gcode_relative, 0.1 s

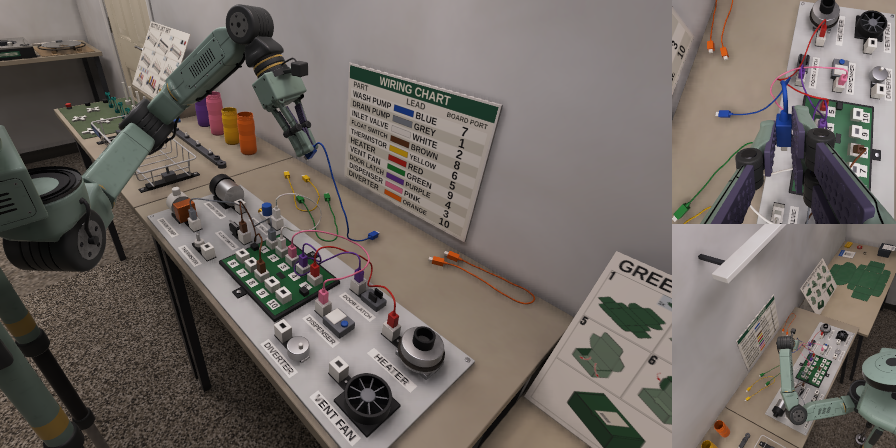R 672 -123 1135, 10 -57 -82, -99 -16 -1, 12. Base. Camera 216 -709 1450, 56 60 -57, 74 -67 3

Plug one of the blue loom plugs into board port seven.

G91 G1 X-9.3 Y1.2 Z-7.9 A0.2 B0.0 C0.0 S0.4
